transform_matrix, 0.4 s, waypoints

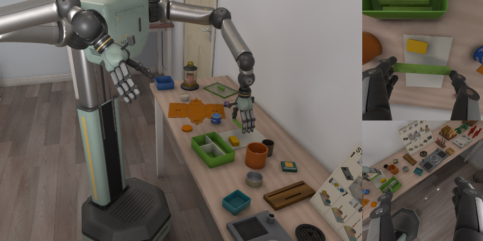R 462 -377 495, 65 20 -73, 24 -97 -5, 126, tips 0 -75 145, 23 74 147, 0 74 147, -23 74 147. L 609 210 103, 1 0 -100, -78 63 -1, 118, tips 0 67 146, 23 -62 148, 0 -69 146, -23 -63 148. Base. Camera 1017 -1110 903, -42 75 -51, 87 50 1
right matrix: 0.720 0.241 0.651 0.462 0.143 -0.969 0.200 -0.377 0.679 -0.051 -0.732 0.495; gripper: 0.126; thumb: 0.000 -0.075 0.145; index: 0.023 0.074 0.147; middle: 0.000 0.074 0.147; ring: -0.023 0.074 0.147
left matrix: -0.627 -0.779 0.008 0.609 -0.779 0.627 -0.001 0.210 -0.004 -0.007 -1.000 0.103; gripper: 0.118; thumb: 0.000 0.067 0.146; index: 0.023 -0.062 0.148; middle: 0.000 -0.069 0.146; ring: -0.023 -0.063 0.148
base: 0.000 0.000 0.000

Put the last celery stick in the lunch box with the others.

right matrix: 0.719 0.241 0.652 0.462 0.144 -0.969 0.199 -0.377 0.680 -0.050 -0.732 0.495
left matrix: -0.634 -0.773 -0.003 0.594 -0.773 0.634 -0.003 0.155 0.004 0.000 -1.000 0.153; gripper: 0.103; thumb: 0.000 0.066 0.146; index: 0.023 -0.065 0.147; middle: 0.000 -0.062 0.147; ring: -0.023 -0.065 0.147
